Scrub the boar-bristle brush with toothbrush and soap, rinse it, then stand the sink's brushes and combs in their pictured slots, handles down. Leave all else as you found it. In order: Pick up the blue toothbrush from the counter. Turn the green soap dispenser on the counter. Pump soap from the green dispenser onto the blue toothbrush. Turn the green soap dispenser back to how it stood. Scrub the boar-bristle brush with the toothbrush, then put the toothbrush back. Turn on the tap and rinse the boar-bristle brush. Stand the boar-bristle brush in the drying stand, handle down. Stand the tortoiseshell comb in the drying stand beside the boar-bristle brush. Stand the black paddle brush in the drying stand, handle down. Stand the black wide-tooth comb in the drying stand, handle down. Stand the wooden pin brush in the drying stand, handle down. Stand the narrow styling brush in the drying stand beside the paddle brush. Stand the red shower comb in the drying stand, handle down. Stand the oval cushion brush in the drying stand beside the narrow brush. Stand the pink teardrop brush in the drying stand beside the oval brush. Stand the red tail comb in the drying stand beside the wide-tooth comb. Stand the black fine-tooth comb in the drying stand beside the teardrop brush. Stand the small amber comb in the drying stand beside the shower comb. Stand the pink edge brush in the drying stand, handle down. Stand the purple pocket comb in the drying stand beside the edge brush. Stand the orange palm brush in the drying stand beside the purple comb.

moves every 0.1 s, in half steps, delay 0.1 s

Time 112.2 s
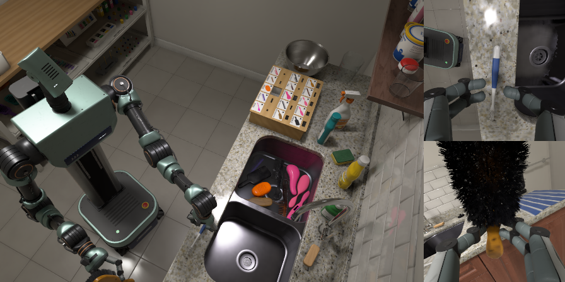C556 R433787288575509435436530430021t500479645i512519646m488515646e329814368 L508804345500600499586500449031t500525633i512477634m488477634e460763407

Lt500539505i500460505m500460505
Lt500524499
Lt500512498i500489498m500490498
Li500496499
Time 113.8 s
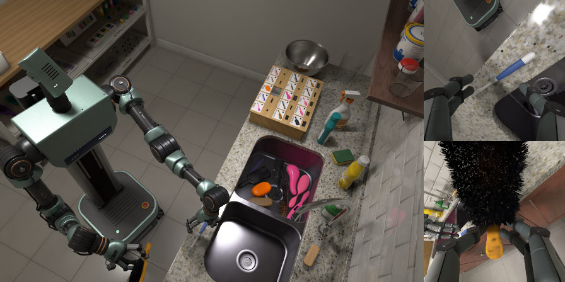C556 R453794310579560488443565450021t500479645i512519646m488515646e359810356 L506802342475596485591529529076t500551646i512458647m488458647e468757411

R551510570555462533500 L497490492504434532500t500491500i500512500m500512500
R544508565548464530500 L496490491504436534500t500491500i500511500m500511500
R534506555537470526500 L497492492506436535500t500489500i500505500m500505500
R521502537524480518500 L496490491506438535500t500488500i500504500m500504500
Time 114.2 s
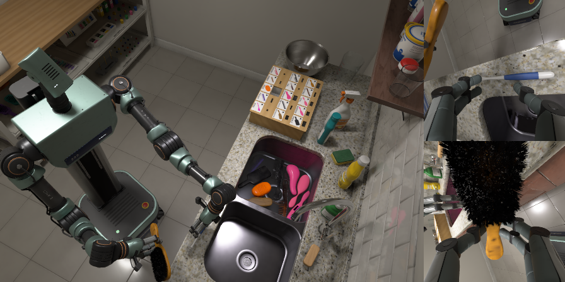C556 R464797325561571534440570462021t500479645i512519646m488515646e377799349 L505800340463589472560545566052t500541646i512472647m488472647e471756413

R508498519512490508500 L498490490509438537500t500488500
L498490490509438539500t500495499i500506499m500506499
L498490488509438541500t500497500i500501500m500501500
R498498500 L496494489509446539500t500497500
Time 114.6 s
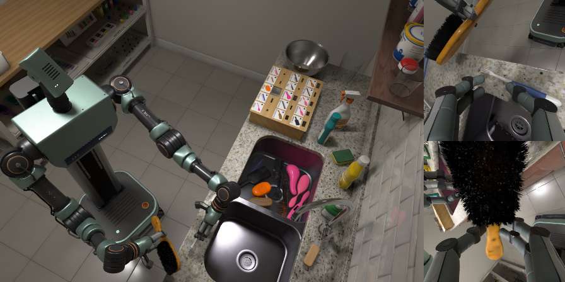C556 R466798330552571548438570464021t500479645i512519646m488515646e383795347 L506799336456580460513550586035t500528646i512476647m488477647e473756415

L498492490508458531500
L499494494506470521500
L498496498502484512500
hold
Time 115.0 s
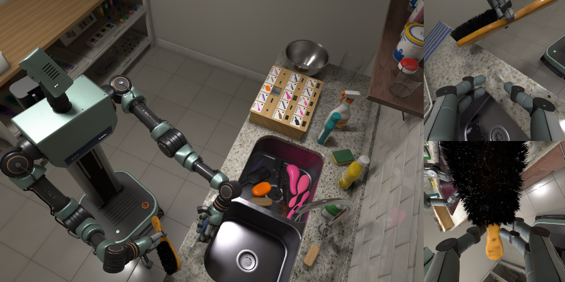C556 R466798330552571548438570464021t500479645i512519646m488515646e383795347 L506797334453573450474543587032t500525646i512477647m488477647e474757417

L494496503500500500500
hold
B502500501
B507500504
